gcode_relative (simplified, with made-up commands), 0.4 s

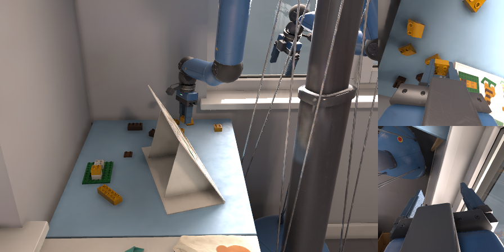R 261 -174 1008, 24 6 -97, 97 -7 23, 94. L 403 200 809, -7 12 -99, -100 3 8, 31. Base. Camera -887 974 1570, 75 -46 -47, -53 -85 -1

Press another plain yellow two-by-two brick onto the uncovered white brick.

T2 G91 G1 X-27.6 Y-53.7 Z-30.0 A-4.7 B-3.1 C-2.0 S21.2
